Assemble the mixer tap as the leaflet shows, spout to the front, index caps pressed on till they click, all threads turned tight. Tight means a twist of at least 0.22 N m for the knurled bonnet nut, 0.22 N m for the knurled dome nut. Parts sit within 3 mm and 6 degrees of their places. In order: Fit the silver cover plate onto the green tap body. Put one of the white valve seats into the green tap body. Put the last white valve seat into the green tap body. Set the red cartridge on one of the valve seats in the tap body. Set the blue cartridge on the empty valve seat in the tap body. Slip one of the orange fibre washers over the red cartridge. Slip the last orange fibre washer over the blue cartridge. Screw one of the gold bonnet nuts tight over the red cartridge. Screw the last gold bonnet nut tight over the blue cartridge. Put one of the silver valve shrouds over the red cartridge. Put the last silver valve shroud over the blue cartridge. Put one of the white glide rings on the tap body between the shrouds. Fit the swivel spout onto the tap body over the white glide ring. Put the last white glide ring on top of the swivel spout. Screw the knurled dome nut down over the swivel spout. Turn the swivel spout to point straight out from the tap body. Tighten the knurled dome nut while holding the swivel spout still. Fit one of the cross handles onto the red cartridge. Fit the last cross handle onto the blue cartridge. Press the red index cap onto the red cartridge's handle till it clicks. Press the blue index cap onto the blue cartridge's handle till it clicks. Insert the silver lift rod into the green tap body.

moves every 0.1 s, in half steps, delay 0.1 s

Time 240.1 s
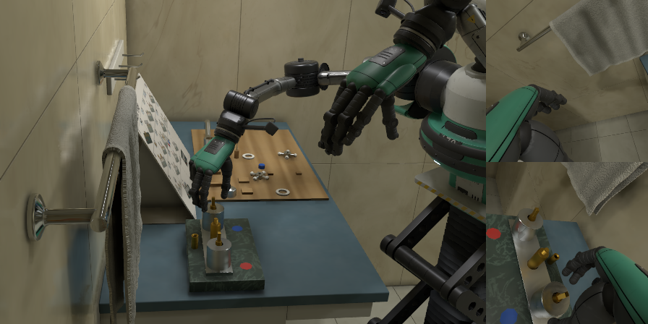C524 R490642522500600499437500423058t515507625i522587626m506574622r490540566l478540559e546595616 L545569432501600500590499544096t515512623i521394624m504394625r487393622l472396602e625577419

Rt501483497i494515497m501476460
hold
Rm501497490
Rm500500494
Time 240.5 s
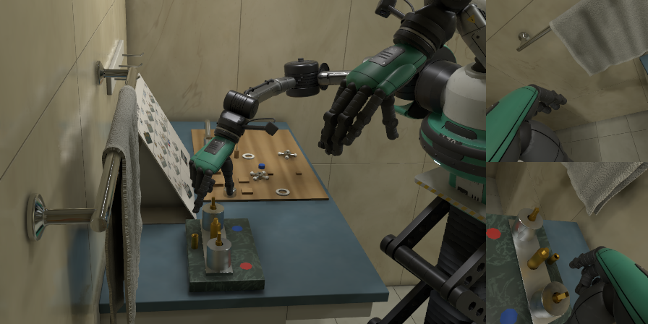C524 R490642522500600499437500423070t515489623i516605624m506543579r490540566l479539559e546595616 L545569432501600500590499544096t515512623i521394624m504394625r487393622l472396602e625577419

hold
hold
hold
R501482502t500506502i500499501
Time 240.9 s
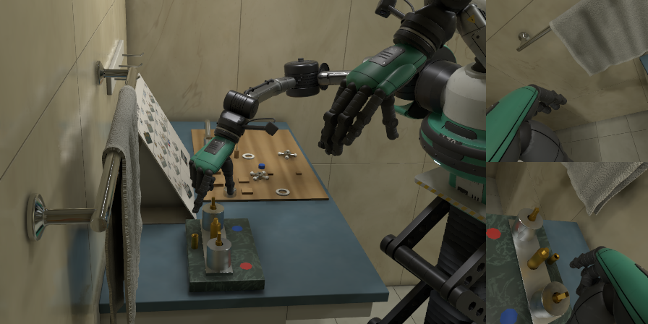C524 R490642522500600499437500423072t515488623i516606624m506543575r490540566l479539559e546595616 L545569432501600500590499544096t515512623i521394624m504394625r487393622l472396602e625577419

R505466506t499514502i499493502
R518456524498498496500t499516500i499488502
R537458549496496491500t500513496i500488501
R550472571491496486500t500510490i500494499
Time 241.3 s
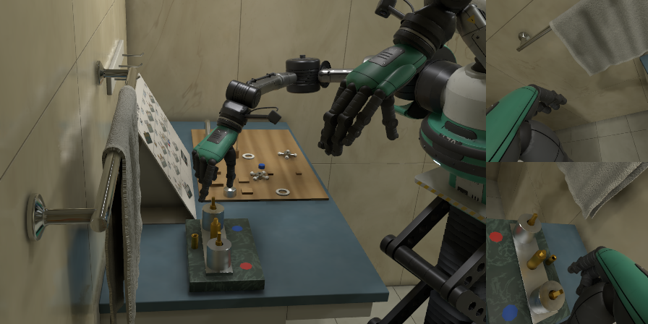C524 R492635525502600498437500422050t515503624i515594627m506543575r490540566l479539559e546593618 L545569432501600500590499544096t515512623i521394624m504394625r487393622l472396602e625577419

R559490585490494485500t501511484i500498497
R563500589490492483500t501506490i500495490
R563500589488492484500t500504492i500489482
R565500589488492484500t499501499i500492492
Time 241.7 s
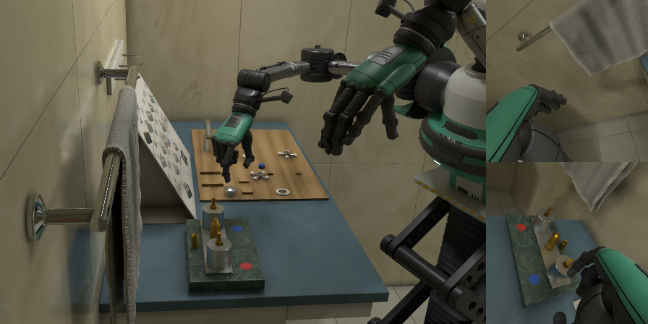C524 R505633542512599491441500419034t516515610i515584620m506543575r490540566l479539559e558589634 L545569432501600500590499544096t515512623i521394624m504394625r487393622l472396602e625577419

R565500589490492483500t500506497i500498504m500500498r500500499l500501499
R563500589490492483500t500500499i501499496m500500499r500500501l500501500
R563500589489494481500t500502500i501496496r500500499
R562502588490494480500t500498500i500504498m500500501r500500501l500500501e582464536
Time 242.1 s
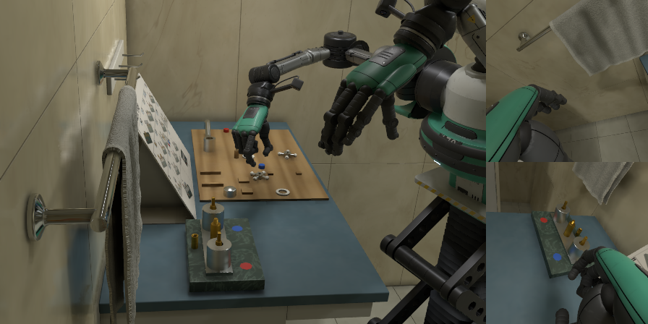C524 R518633560522596485445499416028t516517607i516578613m506543573r490540566l479540559e575580648 L545569432501600500590499544096t515512623i521394624m504394625r487393622l472396602e625577419

R561506586491492482500i500501497
R557522581490492483500t501503499i500498498m500500499r500500499l500500499
R551544573490492483500t500499500i500500498m500500501r500499500l500499500
R536564552i500500498m500500501r500500501
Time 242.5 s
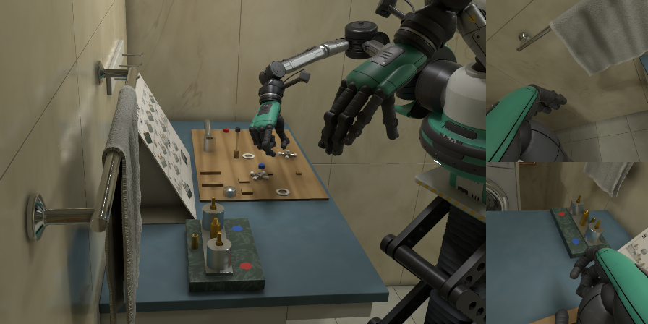C524 R531636577534592479450499414027t516518607i516578610m506543574r490540565l478540559e591574654 L545569432501600500590499544096t515512623i521394624m504394625r487393622l472396602e625577419

R521578530499498494500m500500501r500500501
R511584514
R504580505
R503564501
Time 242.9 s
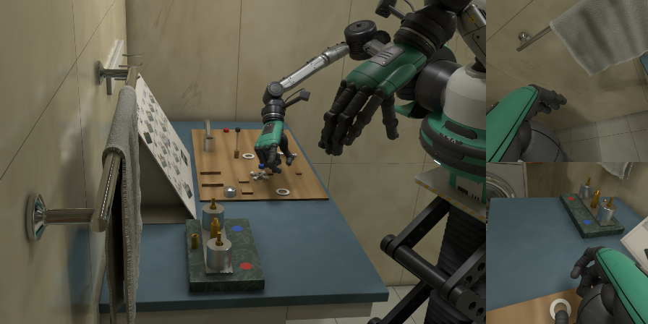C524 R535652583538590479451500413030t516516607i516578608m506543575r490540566l478539560e592574654 L545569432501600500590499544096t515512623i521394624m504394625r487393622l472396602e625577419

R500544500
R500522500
hold
hold
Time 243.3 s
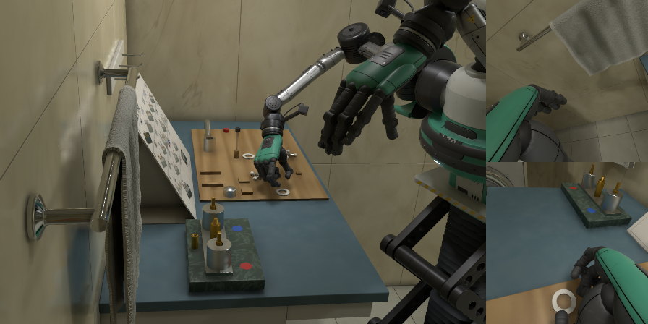C524 R535660582539590479451500413030t516516607i516578608m506543575r490540566l478539560e588576653 L545569432501600500590499544096t515512623i521394624m504394625r487393622l472396602e625577419

hold
R502510499
R502520499
R502528499
R502528499
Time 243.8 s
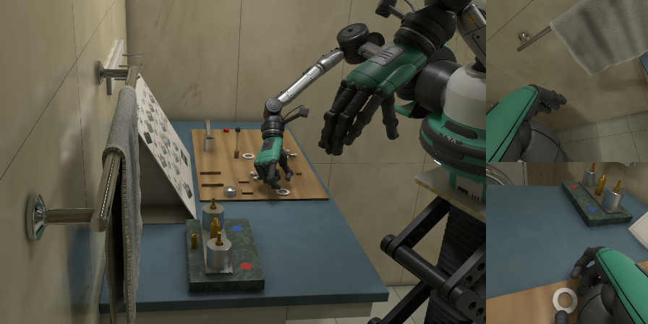C524 R535662582538590479451500413030t516516607i516578608m506543575r490540566l478539560e587577653 L545569432501600500590499544096t515512623i521394624m504394625r487393622l472396602e625577419

R500526500
R500520500
R500512500
hold
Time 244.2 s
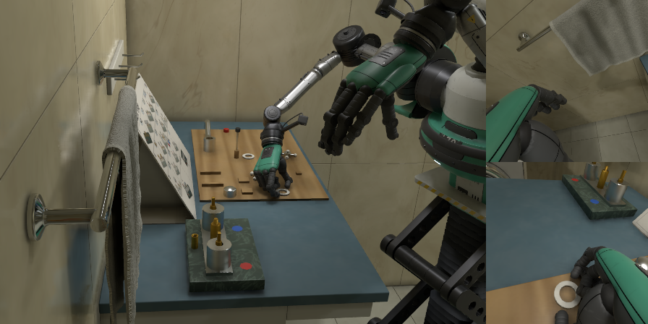C524 R535667582538590479451500413030t516516607i516578608m506543575r490540566l478539560e585578652 L545569432501600500590499544096t515512623i521394624m504394625r487393622l472396602e625577419

Rt500505499i500494500
Rt501510499i501489500
Rt501513499i501488500
Ri501490501
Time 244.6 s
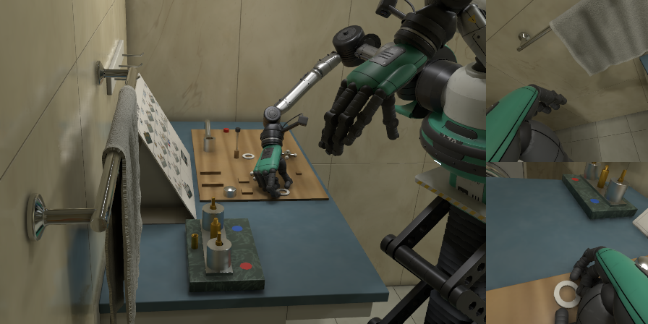C524 R535667582538590479451500413023t517520606i517572607m506543575r490540566l478539560e585578652 L545569432501600500590499544096t515512623i521394624m504394625r487393622l472396602e625577419

Rt499498500i500499500
R503504501500500500500t499499499i501497499m500500498r500500498l501501498
Rt499501498i501496498m500500497r500500497
Rm500500497r500500497l501501497
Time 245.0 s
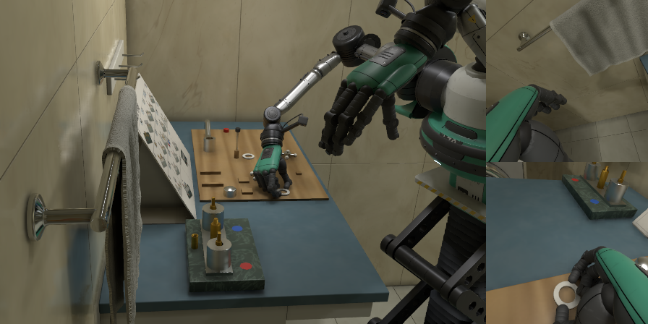C524 R535667582538590479451500413019t517522606i517569607m506543574r490540566l478539559e585578652 L545569432501600500590499544096t515512623i521394624m504394625r487393622l472396602e625577419

Rt499504500i500495499m500500497r500500497
Rm500500497r500500497l501500498
Rm500500497r500500497l500500498
hold
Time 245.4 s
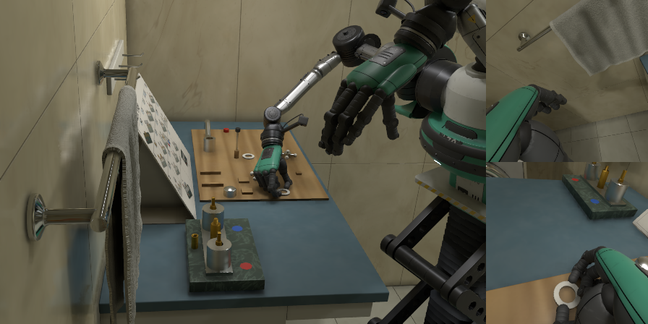C524 R535667582538590479451500413019t517523606i517569608m506543570r490540562l479540556e585578652 L545569432501600500590499544096t515512623i521394624m504394625r487393622l472396602e625577419

Ri501494498m500500497r500500497l500500498
R501498502
R501486502t499503499m500500497r500501497l500501498
R500464500i501495499m501500497l500501498
